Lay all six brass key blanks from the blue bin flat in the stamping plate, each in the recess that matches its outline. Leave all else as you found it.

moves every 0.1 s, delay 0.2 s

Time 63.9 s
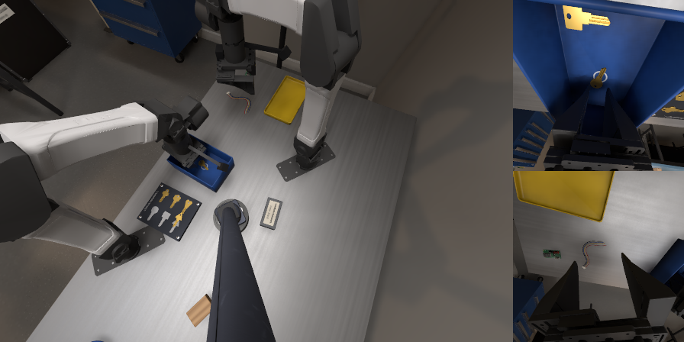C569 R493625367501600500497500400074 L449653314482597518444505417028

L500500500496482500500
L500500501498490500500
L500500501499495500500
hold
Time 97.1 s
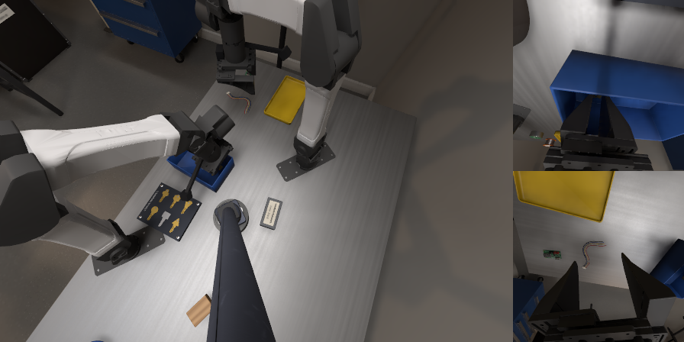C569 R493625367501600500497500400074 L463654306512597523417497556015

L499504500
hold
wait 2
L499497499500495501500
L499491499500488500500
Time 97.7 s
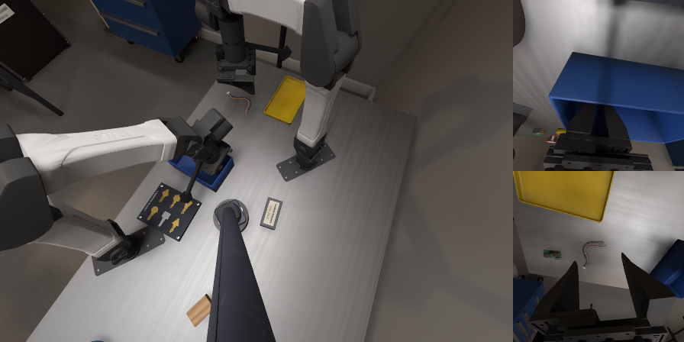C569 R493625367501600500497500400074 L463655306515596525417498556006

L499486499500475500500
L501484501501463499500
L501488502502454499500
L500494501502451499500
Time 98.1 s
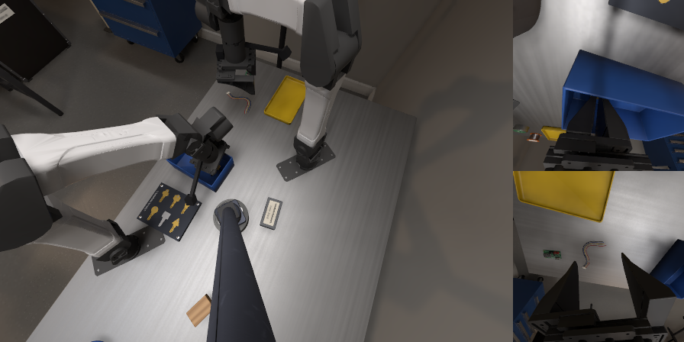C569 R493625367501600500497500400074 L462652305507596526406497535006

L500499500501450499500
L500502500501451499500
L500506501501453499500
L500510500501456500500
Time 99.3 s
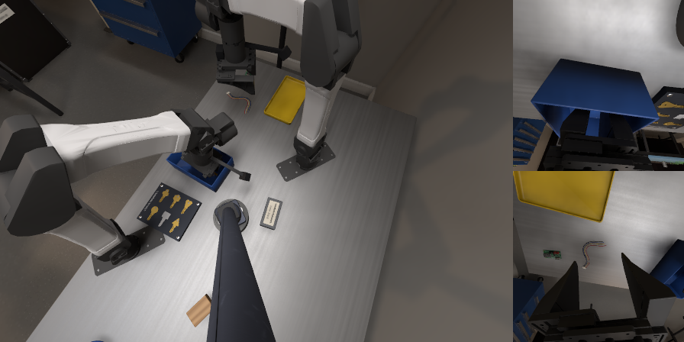C569 R493625367501600500497500400074 L462655305477596516445501416016

L500499499499500500500
L500495501500499499500
L502491500
L502488501
L501489502
L502492500
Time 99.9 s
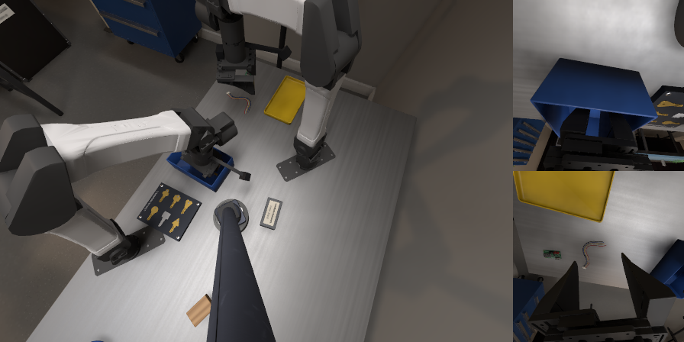C569 R493625367501600500497500400074 L462654305476596516445500417016

hold
hold
L501497501
hold
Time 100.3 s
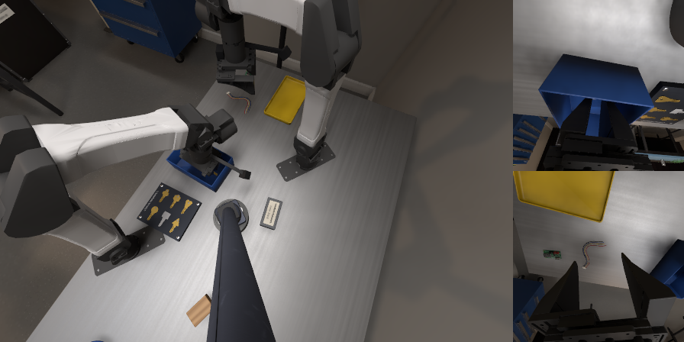C569 R493625367501600500497500400074 L462652305476596516445501416016

L501496500500500498512
L499495502497500495500
L496495505494500491500
L493495507490500485500
L492495506488501481500
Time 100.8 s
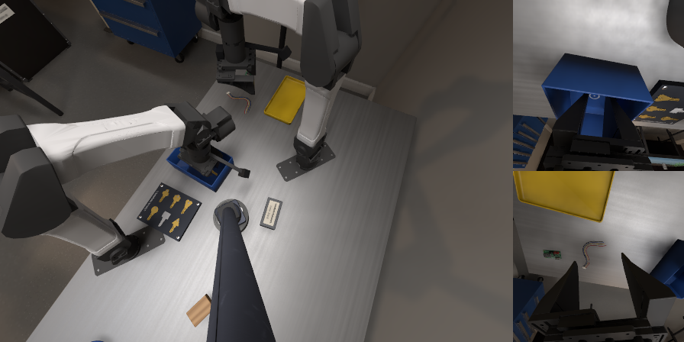C569 R493625367501600500497500400074 L462651306480597514445501416028

L493499504489501484500
L496503502492501489500
L498503501496500494500
L499503500
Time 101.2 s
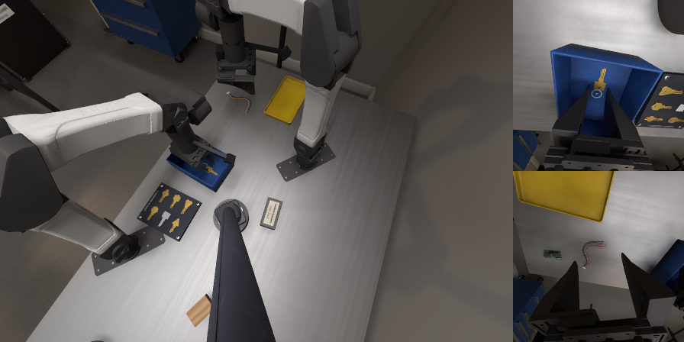C569 R493625367501600500497500400074 L459650308501600499445500417028

hold
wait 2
L499502500500501500500
L500503499
L500509497500502501500
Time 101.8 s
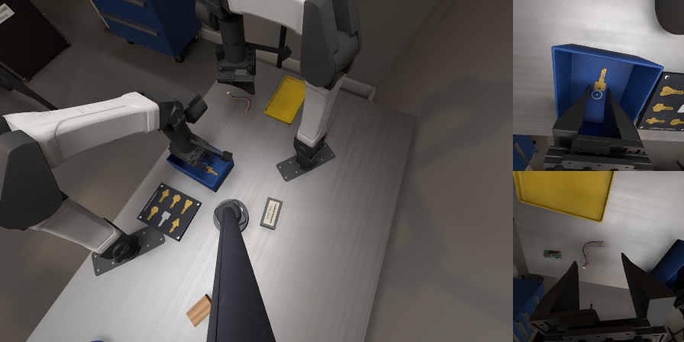C569 R493625367501600500497500400074 L459650308505600498445501417028

L499514497
L499516497
L500514497499501501500
L500510498
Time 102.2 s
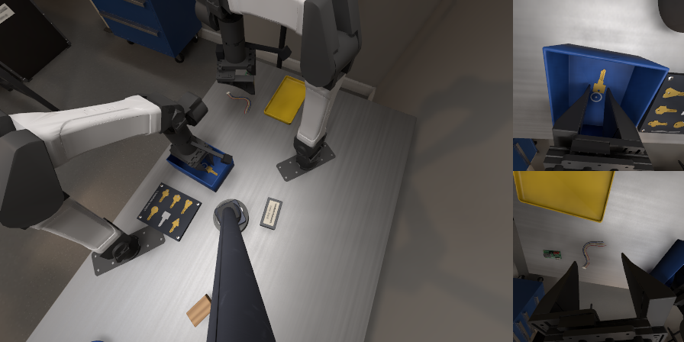C569 R493625367501600500497500400074 L459654308504600498444501417028

L500506499500501501500
L499505499500501501473
hold
hold
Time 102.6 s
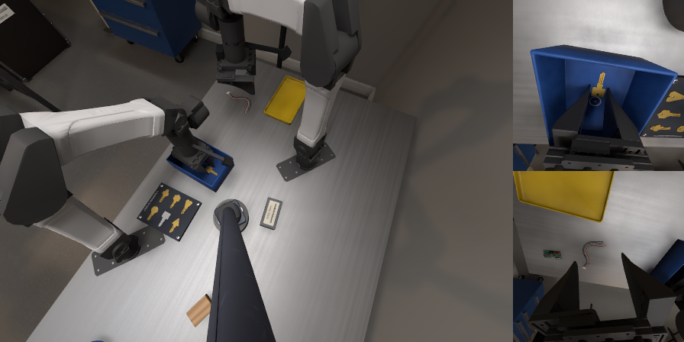C569 R493625367501600500497500400074 L459656307504600497443500418028

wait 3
L499493498500501501500
L499479499
L499462500500501500500
L498451498501504498500
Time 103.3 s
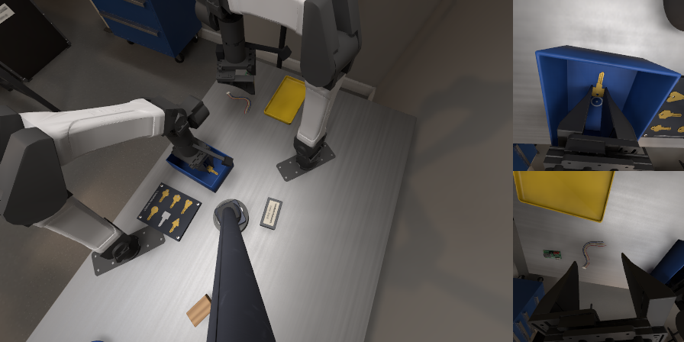C569 R493625367501600500497500400074 L459655307504600497443500418020

L489446486500517496500
L477450471498531495500
L464466457495546494500
L458485447493556494500
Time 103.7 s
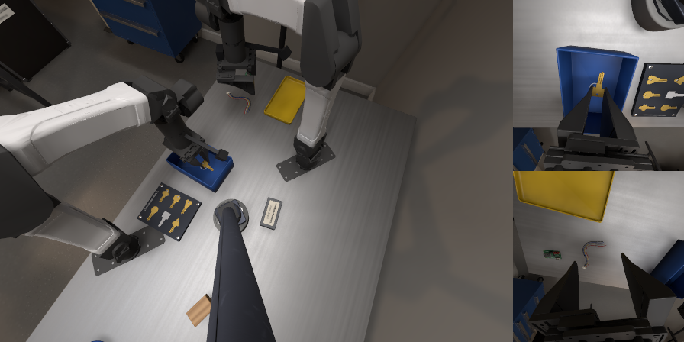C569 R493625367501600500497500400074 L457639305505600496436500423020

L456510444492561495500
L458530446493560496500
L463540454493552498500
L471540463494541499500
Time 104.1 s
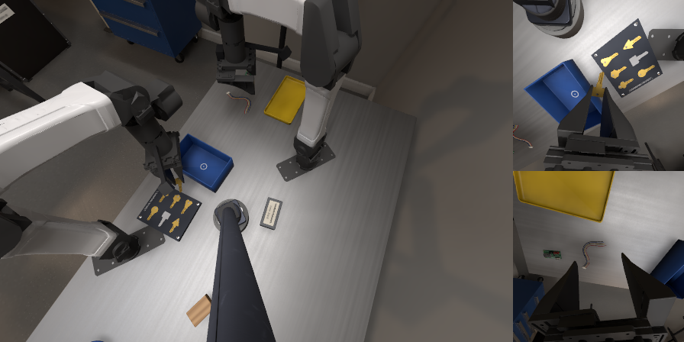C569 R493625367501600500497500400074 L442632286505598483401502484020

L480534475495527500500
L487526485497516501500
L493516493
L493510494
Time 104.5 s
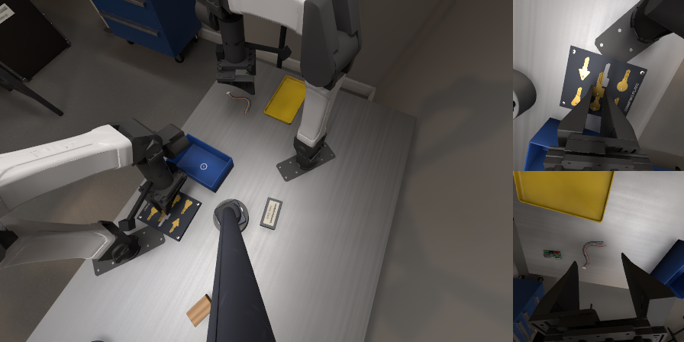C569 R493625367501600500497500400074 L430648271494596474409505541020

hold
hold
hold
L497500497498502501500
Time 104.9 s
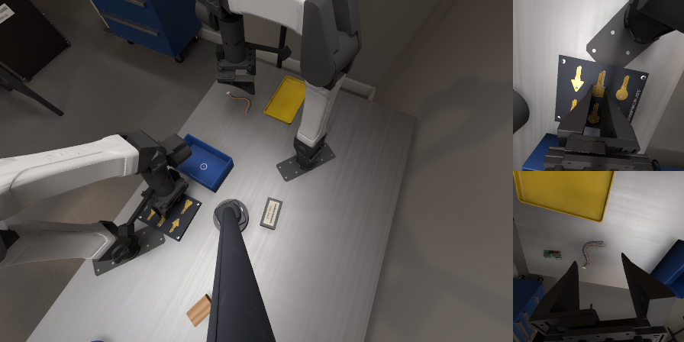C569 R493625367501600500496500400074 L428652269492596474411505546020

L496500496498503501500
L496502498
L498504500500502500500
L500505501
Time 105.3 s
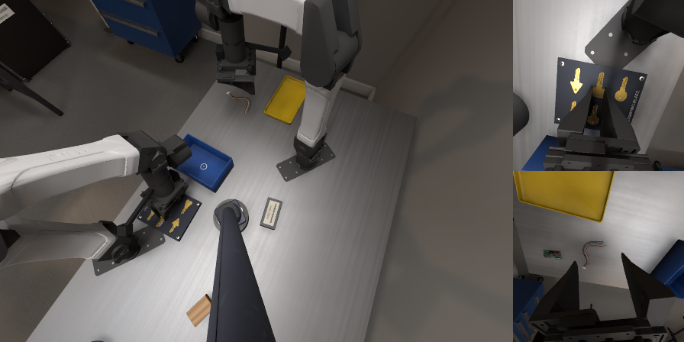C569 R493625367501600500497500400074 L428652268491596473412506548020

L500506502
L499506506503500500500
L498506511505500501500
L495506513505501502500
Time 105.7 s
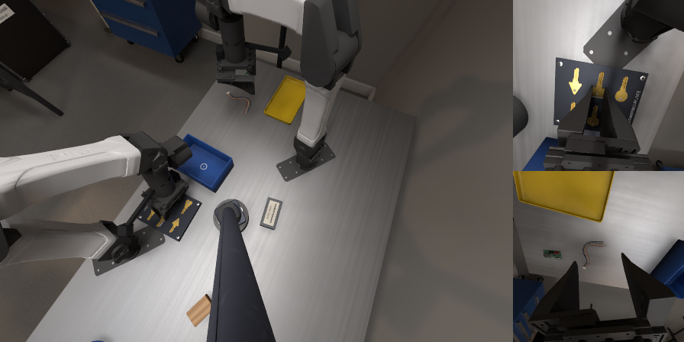C569 R493625367501600500497500400074 L427653269492596473413506549020

L495506515506502503500
L504508520508501499500
L513509524511500495500
L513509523513501494500
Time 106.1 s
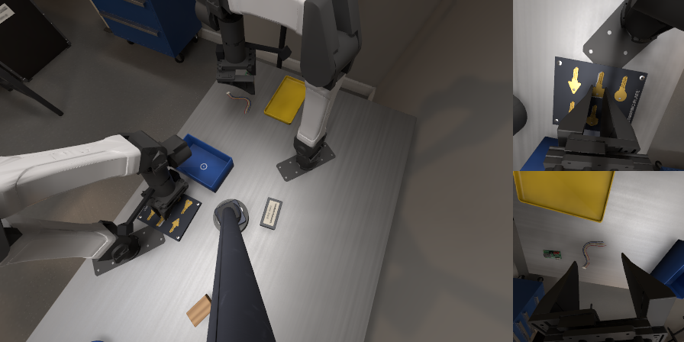C569 R493625367501600500497500400074 L427653269492596474412506548020

L510508521515501496500
L509508520517501498500
L509508518517501499510
L509507518514500498504
